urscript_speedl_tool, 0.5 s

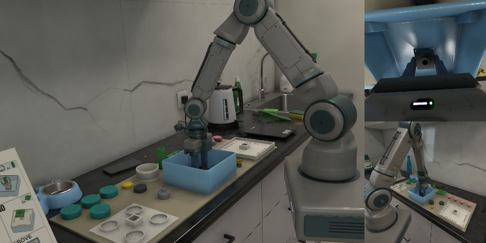R 30 461 1112, 1 100 1, 59 -1 80, 44. Base. Camera 506, -2 25 97, 100 7 0

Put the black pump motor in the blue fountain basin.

speedl(in_tool([0.000, -0.001, -0.043, 0.00, 0.00, 0.00]), a=5)
rq_move(177)
set_base([0.000, 0.000, 0.000])
